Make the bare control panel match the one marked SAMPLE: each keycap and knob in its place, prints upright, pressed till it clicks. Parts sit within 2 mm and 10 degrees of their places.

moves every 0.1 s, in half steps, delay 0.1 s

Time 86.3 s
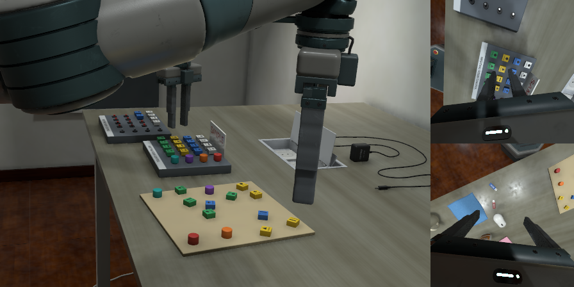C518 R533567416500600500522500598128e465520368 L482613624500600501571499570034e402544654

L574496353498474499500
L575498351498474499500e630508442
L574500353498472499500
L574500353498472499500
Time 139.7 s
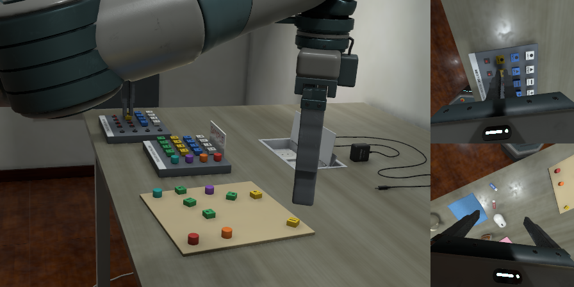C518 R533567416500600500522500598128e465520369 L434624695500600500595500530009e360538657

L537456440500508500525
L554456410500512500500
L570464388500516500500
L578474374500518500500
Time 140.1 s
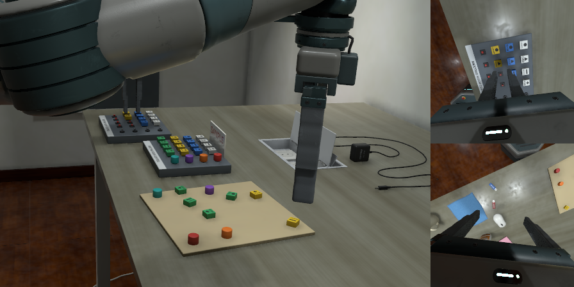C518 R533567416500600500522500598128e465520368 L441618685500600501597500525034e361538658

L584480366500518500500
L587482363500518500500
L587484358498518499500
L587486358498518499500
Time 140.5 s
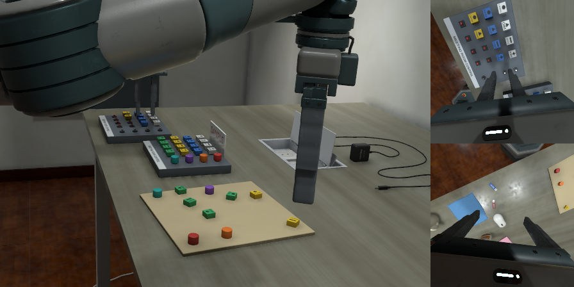C518 R533567416500600500522500598128e465520368 L455615663500600501599500515034e372541658

L587488358497518500500e605520496
L589490359499518502500e614516490
L589490359500518500500e623514482
L589492359500520500500
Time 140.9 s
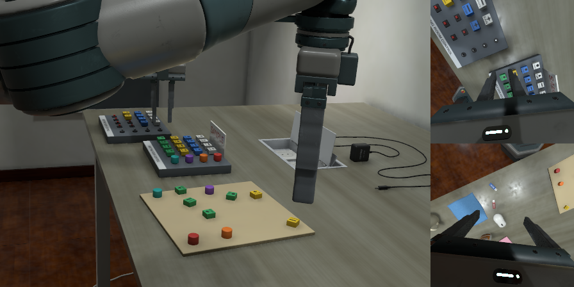C518 R533567416500600500522500598128e465520368 L470614639500600500600500505034e390544657

L587494358500520500500
L587494358498518499500
L587496358498518499500
L587498358498518499500
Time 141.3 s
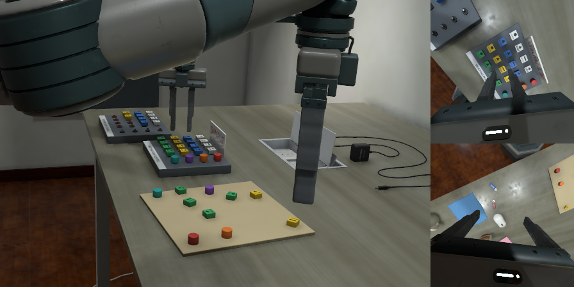C518 R533567416500600500522500598128e465520368 L486613616500600501600500494034e411547651

L589498359500518500500
L589500359500518500500e635510421
L589500359500518500500
L587500358500518497500
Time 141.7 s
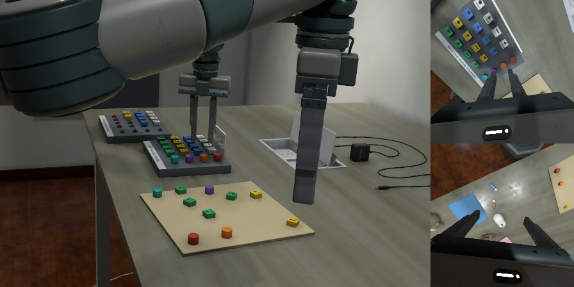C518 R533567416500600500522500598128e465520368 L501613592499600500599501483034e434550638

L587500358500520497500
L586504360500520497500
L588504361498518499500
L588506361498518499500
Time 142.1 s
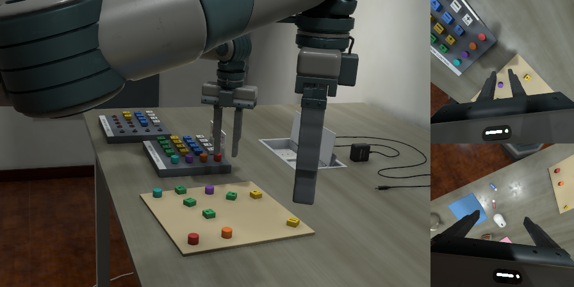C518 R533567416500600500522500598128e465520368 L516614569499600500596501472034e453551620

L588508361500518497500e594502366
L588510361500518497500e589496357
L588512361501518498500
L584516366500518497500
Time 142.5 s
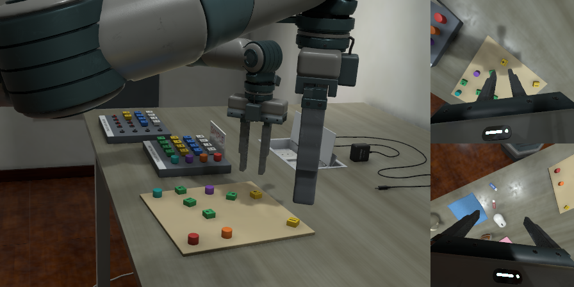C518 R533567416500600500522500598128e465520368 L531616545499600500593501462034e469551597

L581520373500518497500
L572526389500518497500
L558532408500516497500
L538536441
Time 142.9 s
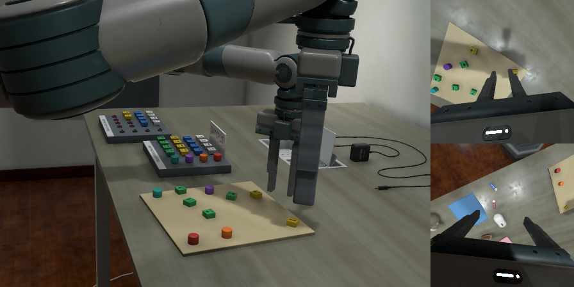C518 R533567416500600500522500598128e465520368 L545619524499600500588501453034e477552572

L520536470501508496500
L508528493
L500518500500502497500
hold
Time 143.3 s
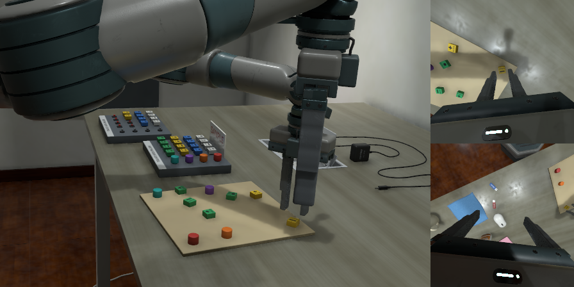C518 R533567416500600500522500598128e465520368 L549625518500600501586501449034e478555565

hold
L499500502
hold
hold
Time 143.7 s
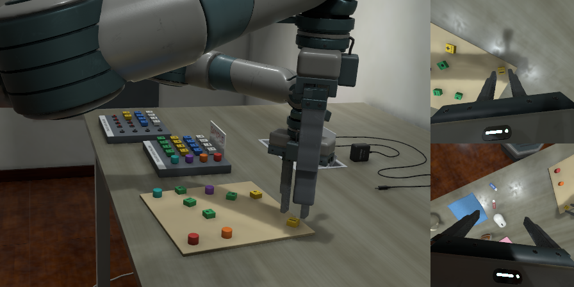C518 R533567416500600500522500598128e465520368 L549626518500600500586500449034e478555566

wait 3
L496498505
L495498506
hold
hold
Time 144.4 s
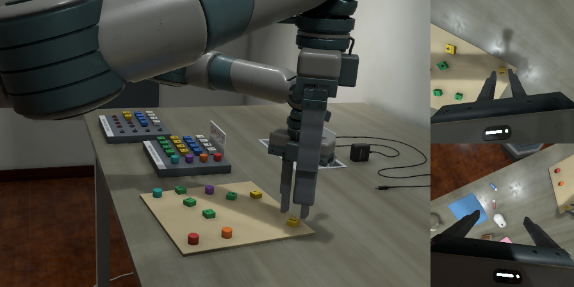C518 R533567416500600500522500598128e465520368 L549626519500600500586500449034e478555566

hold
L496510502
L495522504
L495532504
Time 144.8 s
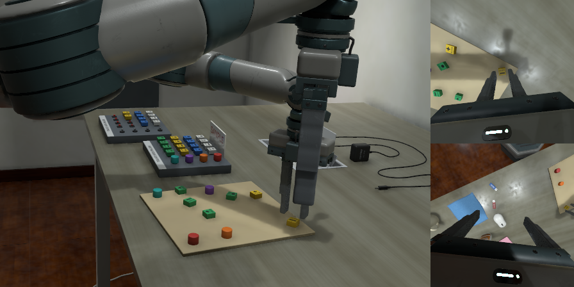C518 R533567416500600500522500598128e465520368 L549627519500600500586500449034e477556566

L495530504
L496522502
hold
L499504502
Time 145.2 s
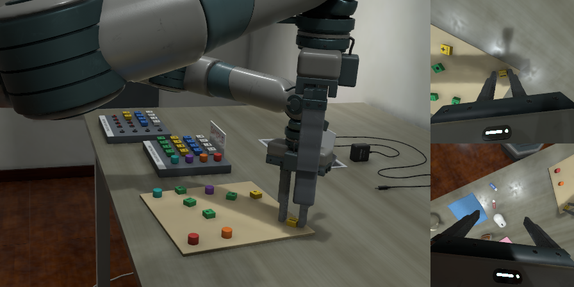C518 R533567416500600500522500598128e465520368 L548632519500600500586500449034e477559566

L499500502500500500466
hold
hold
hold
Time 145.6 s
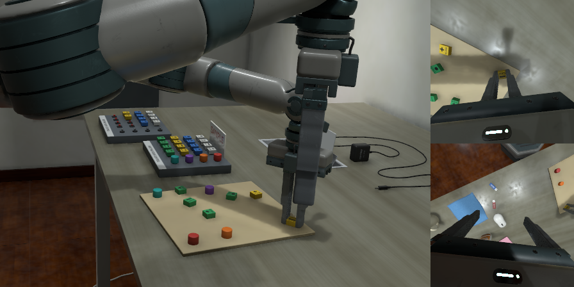C518 R533567416500600500522500598128e465520368 L549632519500600500586500449021e477559566

L496496502
L496482502
L495466506
L485446521500490500500e499470529
L469434542500480500500
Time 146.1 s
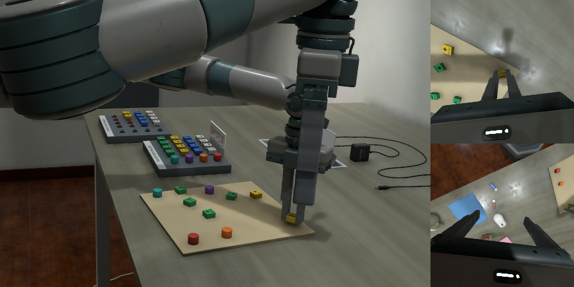C518 R533567416500600500522500598128e465520368 L548628520500600500587500450021e477557568

L449432572500464500500
L433438597499454502500
L419446619499446502500
L408456634499444502500e438490651
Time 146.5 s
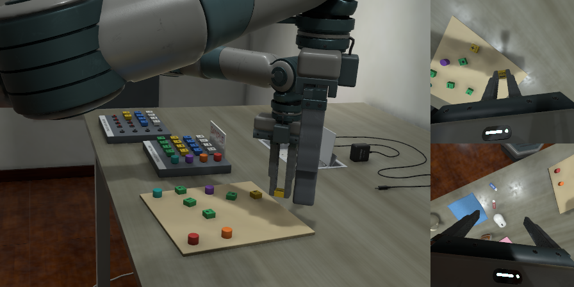C518 R533567416500600500522500598128e465520368 L539618534501600501596499472021e472552588

L403464642499442502500e425492651
L400470645499442502500e420490642
L399474647499442504500
L399478647499444504500
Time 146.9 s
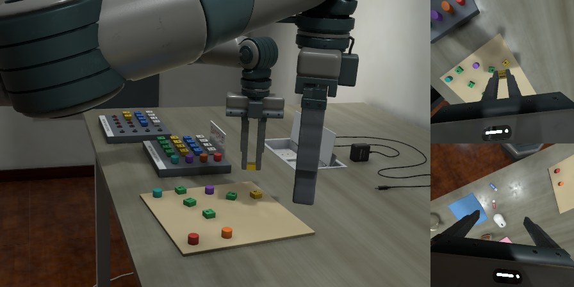C518 R533567416500600500522500598128e465520368 L523612558501600500600498505021e458551614

L399482647500444503500
L401484648500442503500
L399488647499442502500
L399490647499442502500e374490596
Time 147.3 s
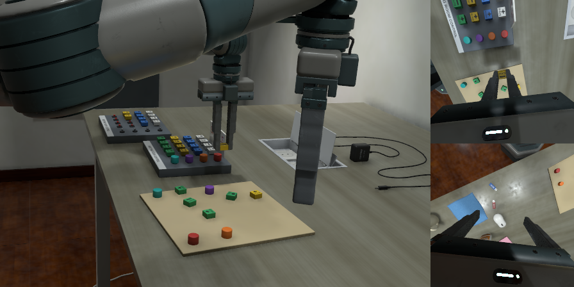C518 R533567416500600500522500598128e465520368 L507610582501600500593499537021e439550634

L399492647499444502500e371482586
L400492645502444501500
L401494643502444501500
L400496642502442501500
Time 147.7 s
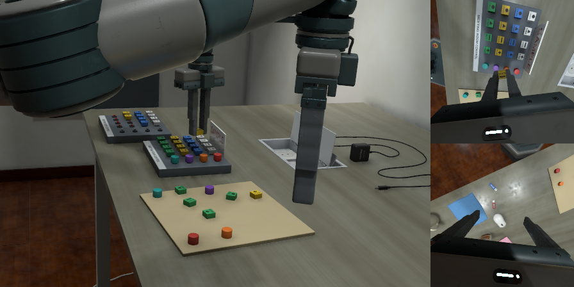C518 R533567416500600500522500598128e465520368 L490609607501600500576499565021e416547649

L400496645499442502500
L400498645500444500500
L400500645500444500500
L401502643502444501500
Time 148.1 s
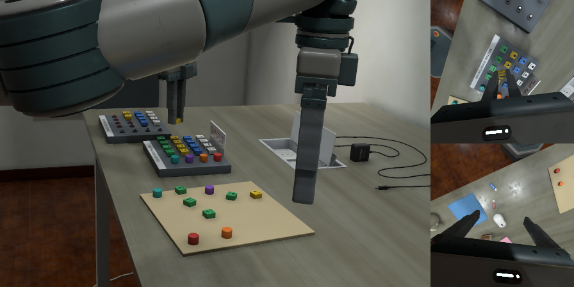C518 R533567416500600500522500598128e465520368 L474609631500600500550500586021e392544656

L401504643502444501500
L401506643502444501500
L401508643500444500500
L403510642501442498500
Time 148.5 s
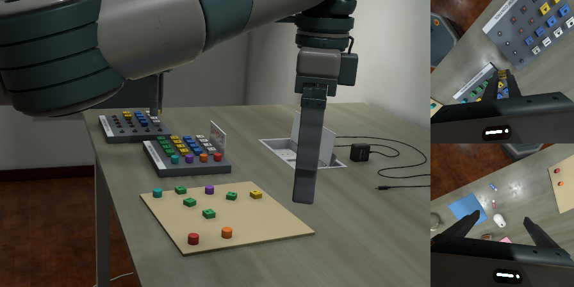C518 R533567416500600500522500598128e465520368 L457610656500600500519500598021e372540658

L405514636503442500500
L410518628503444500500
L422524612502450501500e455494497
L435530591502456501500
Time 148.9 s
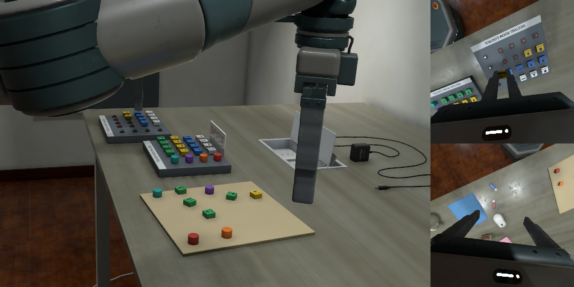C518 R533567416500600500522500598128e465520368 L442614678500600500487500599021e360537657

L458534561502466501500
L476534532503476500500
L489526512
L495516504
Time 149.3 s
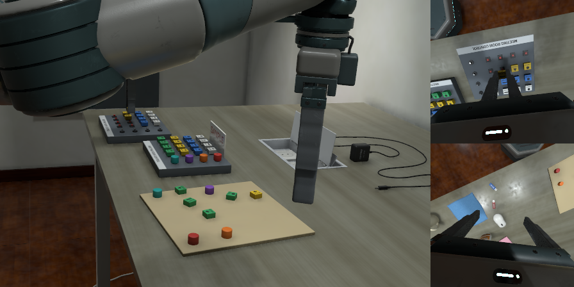C518 R533567416500600500522500598128e465520368 L437620686500600500471500596021e358537657

hold
L498500499
hold
hold
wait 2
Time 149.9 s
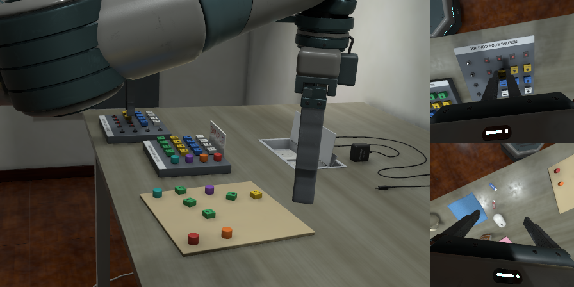C518 R533567416500600500522500598128e465520368 L437621686500600501470500596021e358537657

L499496494
hold
L499496494
hold
hold
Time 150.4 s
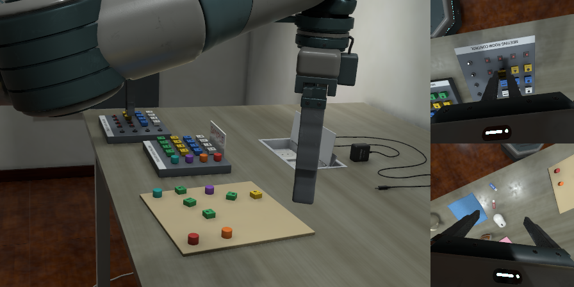C518 R533567416500600500522500598128e465520368 L437621685500600501470500596021e358537657

hold
L498512499
L498524499
L498530499
L498524499
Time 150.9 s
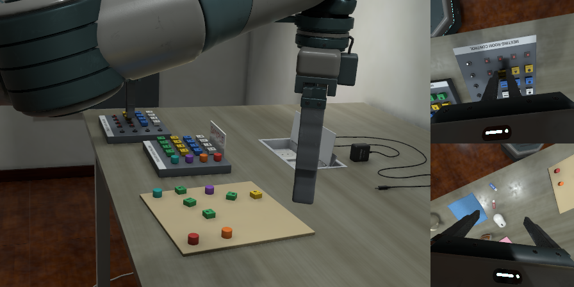C518 R533567416500600500522500598128e465520368 L437624685500600500470500596021e359538657

L498514499
L498506499
hold
L498500499500500500510
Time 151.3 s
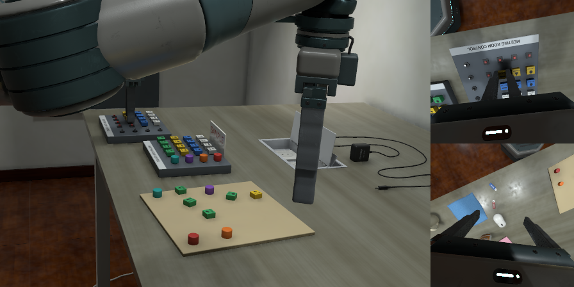C518 R533567416500600500522500598128e465520368 L437626685500600500470500596021e359538657

L498498499500500500507
hold
hold
L498494496
L498482496
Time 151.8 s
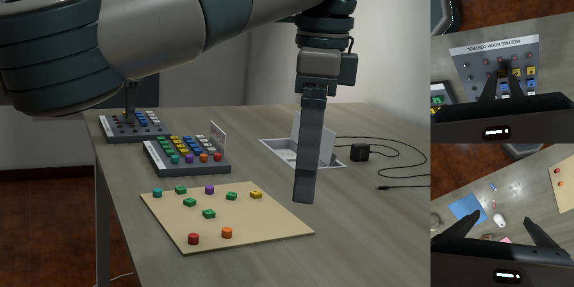C518 R533567416500600500522500598128e465520368 L437626685500600500470500596028e359538657

L498470499
L498470499
L498480499
hold
